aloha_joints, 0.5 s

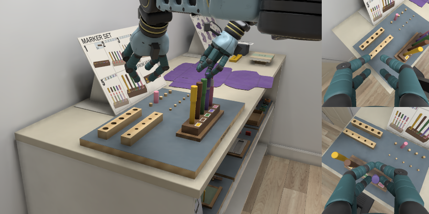R joints 60 38 -68 126 46 -83 139, 456 -37 194, 47 27 -84, 50 -87 0, 0, tips 19 -7 130, 19 6 131, -19 16 131, -19 -16 131. L joints 110 73 -109 111 -79 55 -101, 520 250 249, 38 -38 -84, -71 -71 0, 19, tips 19 18 131, 19 -18 131, -19 -18 131, -19 18 131. Torso joints 729. Base. Camera 151 905 456, 41 -84 -37, -89 -45 3
[1.912, 1.281, -1.899, 1.933, -1.384, 0.968, -1.754, 0.17, 0.019, 0.018, 0.131, 0.019, -0.018, 0.131, -0.019, -0.018, 0.131, -0.019, 0.018, 0.131, 1.044, 0.668, -1.191, 2.200, 0.810, -1.455, 2.428, 0.00, 0.019, -0.007, 0.130, 0.019, 0.006, 0.131, -0.019, 0.016, 0.131, -0.019, -0.016, 0.131, 0.729, 0.000, 0.000, 0.000]

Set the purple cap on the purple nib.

[1.912, 1.281, -1.899, 1.933, -1.384, 0.969, -1.754, 0.17, 0.019, 0.018, 0.131, 0.019, -0.018, 0.131, -0.019, -0.018, 0.131, -0.019, 0.019, 0.131, 1.035, 0.673, -1.202, 2.199, 0.797, -1.441, 2.429, 0.00, 0.019, -0.009, 0.130, 0.019, 0.007, 0.130, -0.019, 0.014, 0.130, -0.019, -0.014, 0.130, 0.729, 0.000, 0.000, 0.000]
